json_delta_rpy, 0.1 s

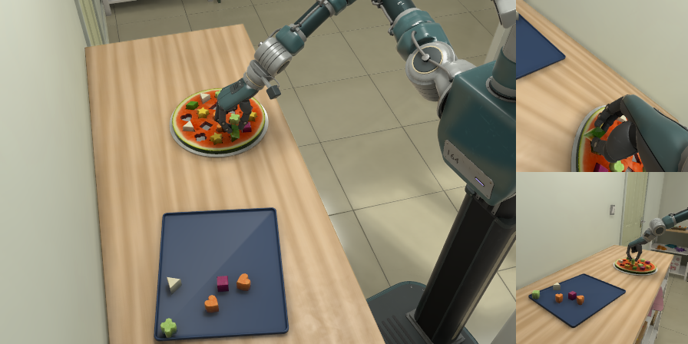R 376 -496 95, 0 1 -100, 96 -29 0, 15, tips 15 31 124, 23 61 125, 6 60 125, -11 43 56, -22 42 51. Base. Camera 803 465 1067, -31 -60 -74, -89 46 0

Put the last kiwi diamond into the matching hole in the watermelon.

{"arm": {"position": {"x": -9.7, "y": -21.8, "z": -0.5}, "rotation": {"roll": 0.0, "pitch": 0.0, "yaw": -1.5}, "grip": 0.00}}
